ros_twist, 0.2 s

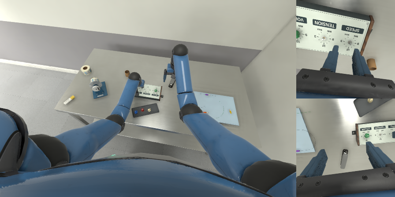R 631 -100 268, 0 0 -100, 0 100 0, 94. L 677 136 109, 41 -3 -91, 8 100 0, 35. Camera 98 7 891, 51 5 -86, 10 -99 0

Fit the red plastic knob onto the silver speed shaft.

right_twist: {linear: {x: 0.000, y: 0.000, z: 0.000}, angular: {x: 0.00, y: 0.00, z: 0.00}}
right_gripper: {position: 0.094}
left_twist: {linear: {x: -0.163, y: -0.054, z: -0.027}, angular: {x: 0.02, y: 0.45, z: 0.00}}
left_gripper: {position: 0.035}
